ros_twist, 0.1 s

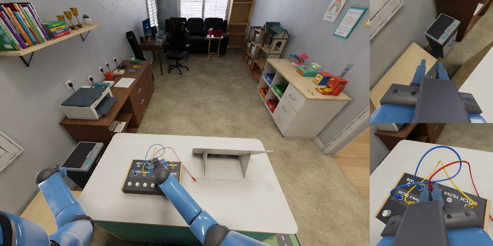R 569 215 131, 69 40 -60, 50 -86 0, 10. L 469 747 129, 43 56 -71, 51 -80 -32, 30. Base. Camera 114 6 887, 73 4 -68, 6 -100 0

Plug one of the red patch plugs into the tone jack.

right_twist: {linear: {x: 0.000, y: 0.000, z: 0.000}, angular: {x: 0.00, y: 0.00, z: 0.00}}
right_gripper: {position: 0.000}
left_twist: {linear: {x: 0.000, y: 0.000, z: 0.000}, angular: {x: 0.00, y: 0.00, z: 0.00}}
left_gripper: {position: 0.030}
cmd_vel: {linear: {x: 0.000, y: 0.000}, angular: {z: 0.00}}
